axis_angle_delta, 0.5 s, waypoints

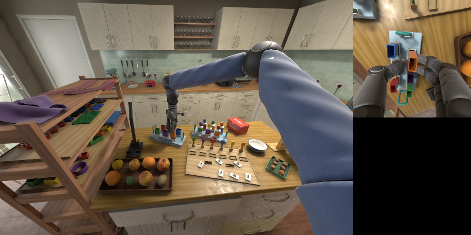R 862 -48 127, -3 1 -100, -88 46 3, 16, tips 0 -18 176, 15 21 178, -15 19 178. Base. Head -5 30. Camera 149 -12 639, 86 -8 -50, -9 -100 0

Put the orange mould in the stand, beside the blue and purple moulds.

position: 0.2 -0.2 -0.9; rotation: 0.36 0.66 0.66 2.0; gripper: 0.1; thumb: 0.0 1.1 -0.4; index: 0.0 -0.8 -0.3; middle: 0.0 -1.0 -0.3
base: 0.0 0.0 0.0
head: 0.1 0.0
